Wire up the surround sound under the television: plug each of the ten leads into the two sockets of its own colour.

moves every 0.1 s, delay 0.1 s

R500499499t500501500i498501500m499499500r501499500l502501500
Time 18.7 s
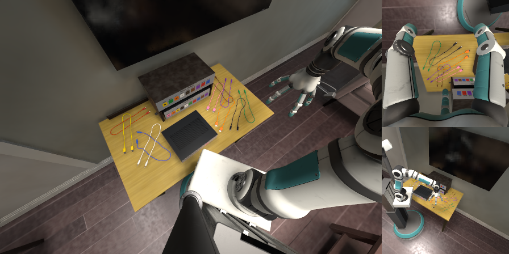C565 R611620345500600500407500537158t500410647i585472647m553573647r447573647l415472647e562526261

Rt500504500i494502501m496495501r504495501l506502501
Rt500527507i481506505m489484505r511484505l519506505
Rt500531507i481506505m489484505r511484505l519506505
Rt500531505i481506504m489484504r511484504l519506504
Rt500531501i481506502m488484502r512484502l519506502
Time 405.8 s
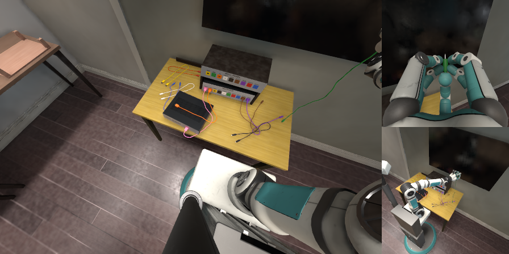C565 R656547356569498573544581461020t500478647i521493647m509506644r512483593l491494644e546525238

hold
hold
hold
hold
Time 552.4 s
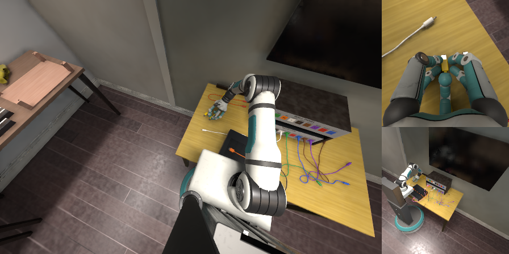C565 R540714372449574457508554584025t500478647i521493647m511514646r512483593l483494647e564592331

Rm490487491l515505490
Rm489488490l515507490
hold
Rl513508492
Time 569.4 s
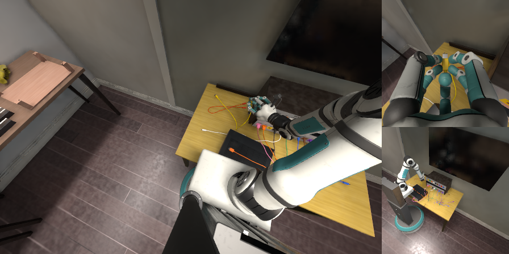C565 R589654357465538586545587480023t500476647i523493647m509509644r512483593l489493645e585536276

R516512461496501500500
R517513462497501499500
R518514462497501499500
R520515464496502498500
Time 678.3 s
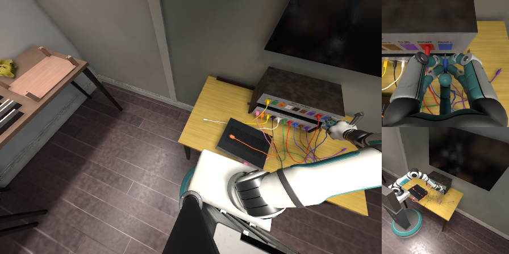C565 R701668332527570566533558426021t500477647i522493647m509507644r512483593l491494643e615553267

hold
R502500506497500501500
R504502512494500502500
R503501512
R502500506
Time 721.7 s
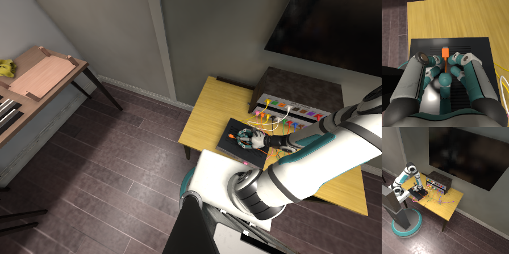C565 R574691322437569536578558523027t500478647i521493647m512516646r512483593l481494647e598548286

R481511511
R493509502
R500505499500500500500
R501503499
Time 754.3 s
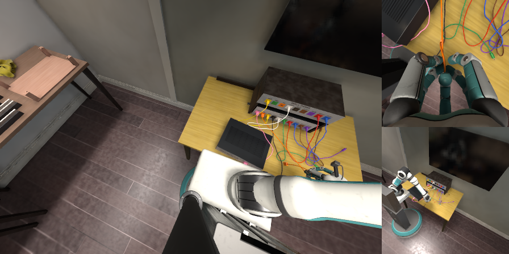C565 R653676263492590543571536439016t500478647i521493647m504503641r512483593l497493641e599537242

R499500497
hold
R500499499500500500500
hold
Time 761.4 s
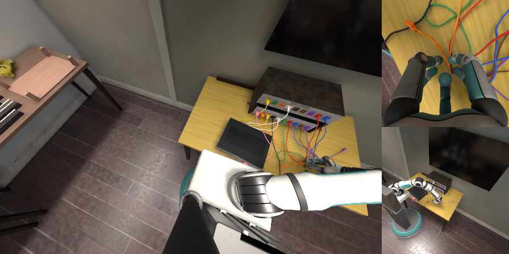C565 R682703280465589529593537500030t500478647i521493647m516521647r512483593l475492646e632575255

R496484512504481506500
R488484506504478507500
R482487501504477507500
R478493498503478507500
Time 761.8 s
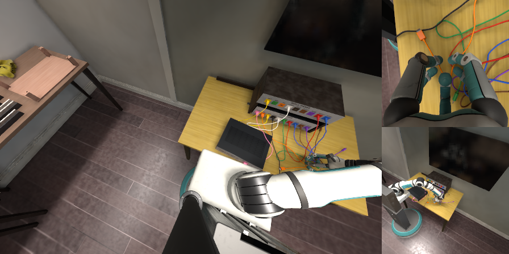C565 R677697283449584520584544531030t500478647i521493647m516521647r512483593l475492646e633578259

R476498497502480507500
R477504496501484506500
R480508496501488505500
R484510497500492504500
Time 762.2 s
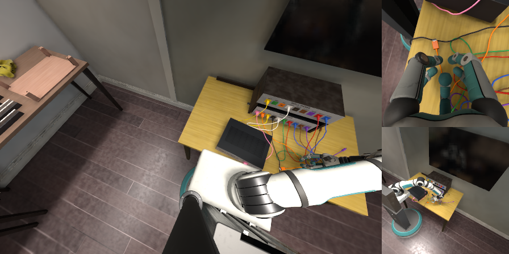C565 R668699281438578507569550551030t500478647i521493647m516521647r512483593l475492646e633580262

R488509497500495502500
R493505498
hold
hold
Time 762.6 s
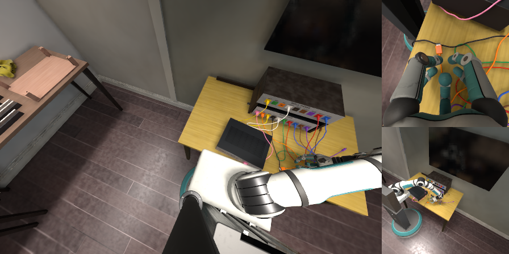C565 R665701281436577505566552554030t500478647i521493647m516521647r512483593l475492646e634581263

hold
hold
hold
hold
Rm496495500l506502500
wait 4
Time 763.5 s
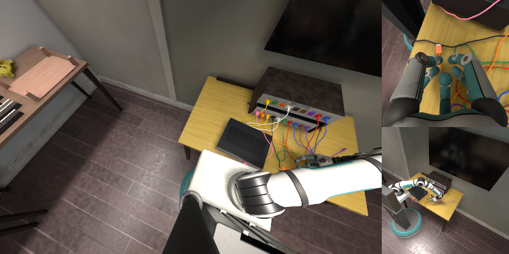C565 R665701281436577505566552554027t500478647i521493647m512517647r512483593l480493647e634581263

hold
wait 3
R485508496500500498500
R470517492499500495500
R464520491499501494500
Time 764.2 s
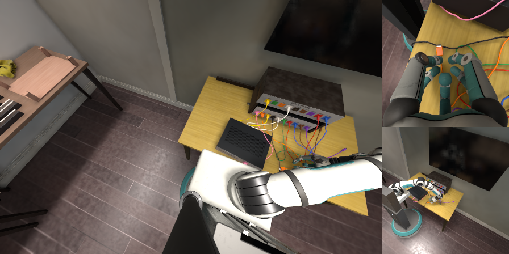C565 R659705279439579504568550554026t500478647i521493647m512516647r512483593l481494646e632578263

R468519492500501494500
R480515494
R493510498
R499506500
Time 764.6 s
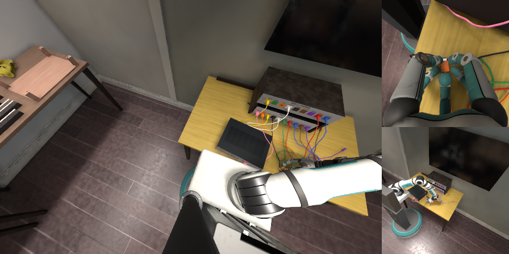C565 R650712277443582505571546553026t500478647i521493647m512516647r512483593l481494646e632576262

R499503500
hold
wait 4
Rm493491497l510504497
Rm491487492l514505493
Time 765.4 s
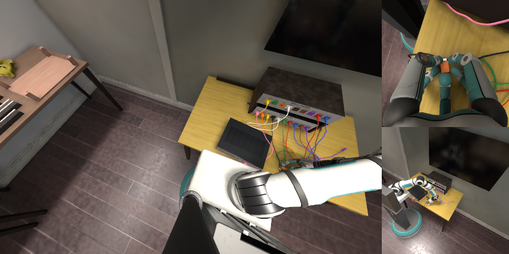C565 R650713277443582505571546553026t500478647i521493647m512516647r512483593l481494646e632576263

Rm491487492l515505492
Rm490487490l515506490
Rm489489492l514508491
hold
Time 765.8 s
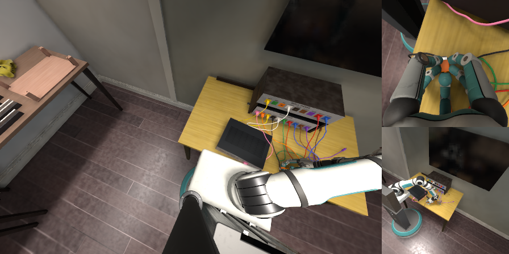C565 R650713277443582505571546553023t500478647i521493647m511511645r512483593l486492645e632576263

Rm488490492l512509492
Rm488490491
hold
hold
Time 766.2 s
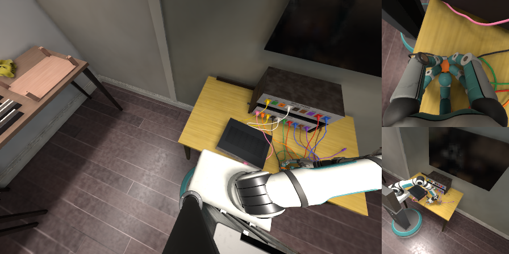C565 R650713277443582505571546553023t500478647i521493647m511511646r512483593l487493645e632576263

hold
R499496499500503500500
R498493499500507499500
R495491497500511498500
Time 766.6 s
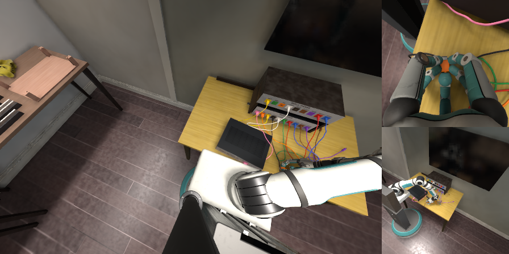C565 R650712277443582506572546551023t500478647i521493647m511511646r512483593l487493645e631575261

R492490496500514496500
R491492497499515495500
R490495498499514496500
R491497499499511496500
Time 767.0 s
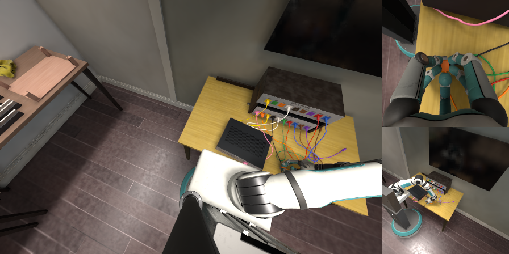C565 R648709276450585517584542534023t500478647i521493647m511511646r512483593l487493645e628567257

R493498500499508496500
hold
R498499500500501499500
hold
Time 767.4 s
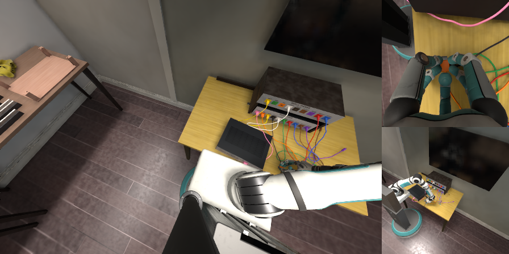C565 R646709276456587520589539526023t500478647i521493647m511511646r512483593l487493645e626564257

hold
hold
R497503501499500496500
R495506502498500493500
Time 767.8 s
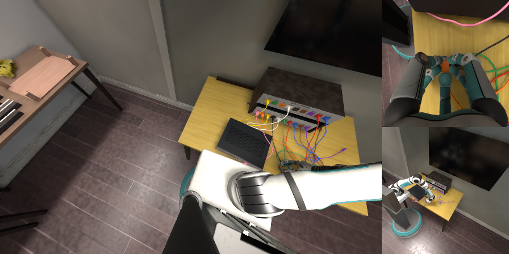C565 R645710277458589520590537525023t500478647i521493647m511511646r512483593l487493645e625564257

R494505501498500493500
R496504500498500495500
R499502500499500497500
R499501500
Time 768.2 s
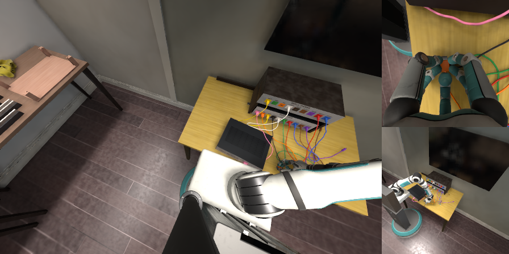C565 R644712277465592517592530524023t500478647i521493647m511511646r512483593l487493645e624562258

hold
R499499499
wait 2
Rm503504500l496499499
Rm505506500l492498500
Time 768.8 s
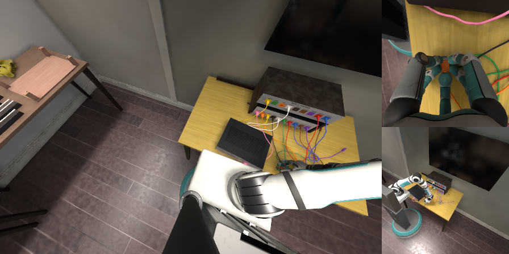C565 R644712277465592518592530524024t500478647i521493647m511512646r512483593l486493644e624562258

Rm505507500
Rm504506500l492497500
Rm500501501l498500501
Rm497499501l501502502
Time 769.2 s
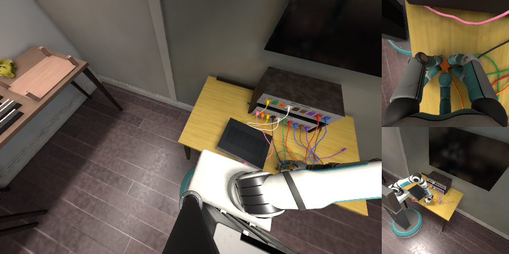C565 R644712277465592518592530524029t500478647i521493647m516519646r512483593l478490644e624562258

Rl503503502
hold
hold
R499495500
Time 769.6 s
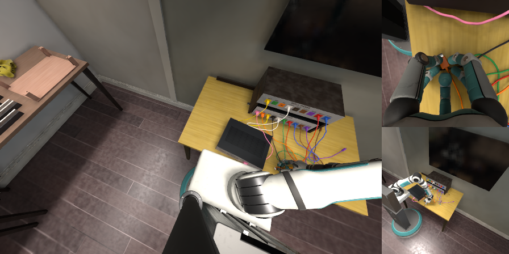C565 R644712277465592518592530524027t500478647i521493647m513517646r512483593l481493646e624562258

R500492500500499501500
R503495501500493504500
R506500501501487508500
R508502502501485510500
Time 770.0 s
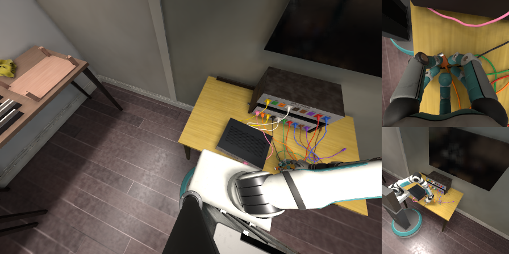C565 R646710277458590514587536534027t500478647i521493647m512517646r512483593l481493646e626564259

R508501502501485511500
R507501502501484511500
R507501501501484510500
R508501502501485510500
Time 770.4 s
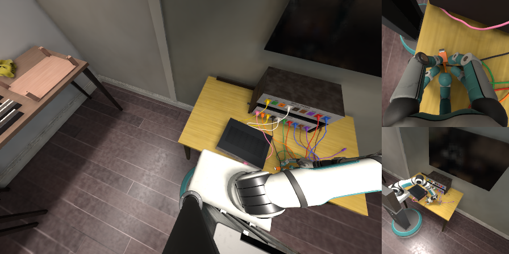C565 R649711277442581503570548553027t500478647i521493647m512517646r512483593l481493646e631575263

R507501502501486509500
R503501501501491506500
R500500500
hold
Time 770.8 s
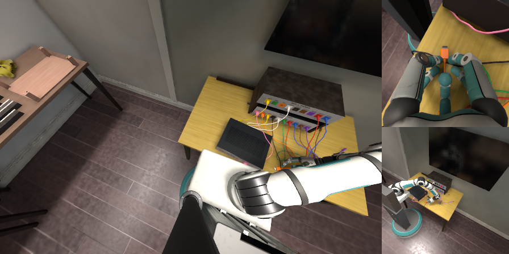C565 R651712278434575496557553562027t500478647i521493647m512517646r512483593l481493646e633582266

hold
Rt500496500i504499500m496495500l506503500
hold
Rl505502500
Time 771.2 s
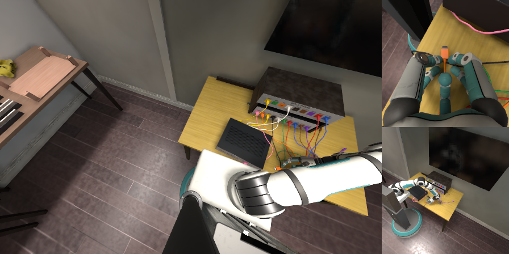C565 R651712278434575496557553562026t500475647i524492647m510514647r512483593l484495647e633582266

hold
hold
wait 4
R499504499
R499508499
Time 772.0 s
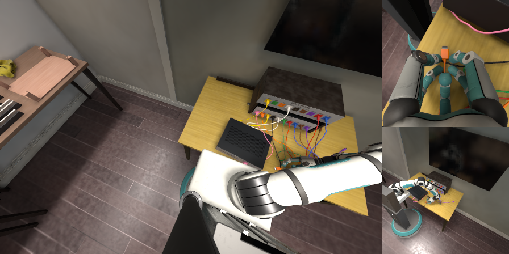C565 R651712278435575496557553562025t500474647i525492647m509512646r512483593l486496646e634583266

R496506500
R493502500
R492500499
R492499499
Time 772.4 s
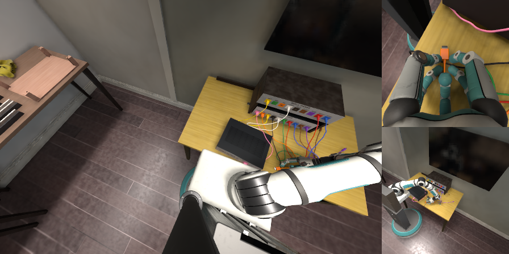C565 R649714278435575496557553562025t500474647i525492647m509512646r512483593l486496646e634583266

R494499499
hold
hold
hold
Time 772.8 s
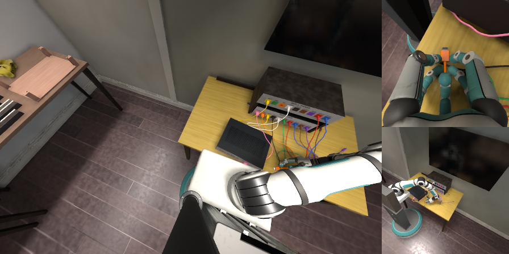C565 R648714278435575496557553562025t500474647i525492647m508512646r512483593l486496646e633582266

hold
R499495500
R499492500
R499493500
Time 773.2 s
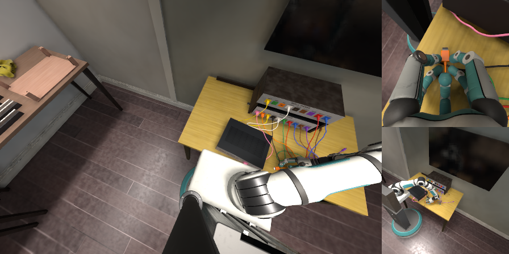C565 R648713278435575496557553562025t500474647i525492647m508512646r512483593l486496646e633581266

hold
hold
hold
Rt500504500i496501500m503505500l494498500
hold
